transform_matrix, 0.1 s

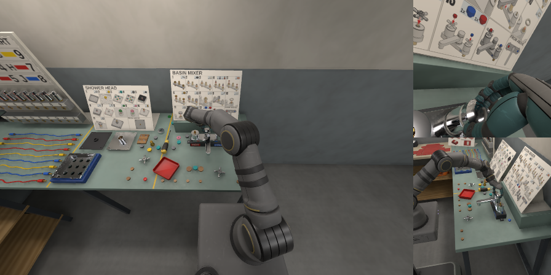R 582 153 920, 0 1 -100, 62 -79 -1, 29, tips 13 17 105, 20 60 105, 5 59 105. Base. Head 0 50. Camera 16 159 1526, 64 0 -77, 0 -100 0
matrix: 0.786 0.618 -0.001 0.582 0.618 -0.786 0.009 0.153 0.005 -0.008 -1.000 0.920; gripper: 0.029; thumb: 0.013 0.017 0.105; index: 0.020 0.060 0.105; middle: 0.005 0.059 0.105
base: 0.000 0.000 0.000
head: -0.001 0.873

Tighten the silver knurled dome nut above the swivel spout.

matrix: 0.942 0.337 0.000 0.581 0.337 -0.942 0.000 0.155 0.000 0.000 -1.000 0.921; gripper: 0.014; thumb: 0.017 0.041 0.098; index: 0.018 0.048 0.102; middle: 0.005 0.048 0.102
